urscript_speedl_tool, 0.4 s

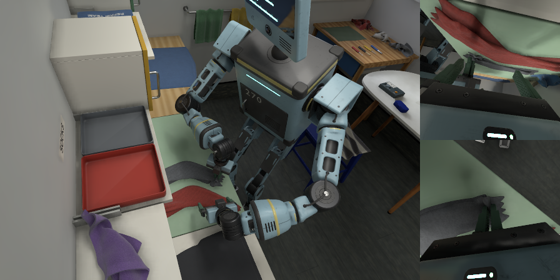R 132 996 650, 0 100 0, 92 0 -39, 6. L 108 933 479, -20 67 72, -96 0 -26, 110. Base. Camera 1012, 7 75 66, 100 -10 0

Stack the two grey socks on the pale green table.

speedl(in_tool([0.000, -0.002, -0.028, -0.13, 0.00, 0.00]), a=5) # right
rq_move(240) # right
speedl(in_tool([0.000, 0.000, 0.000, 0.00, 0.00, 0.00]), a=5) # left
rq_move(0) # left
set_base([0.000, 0.000, 0.000])
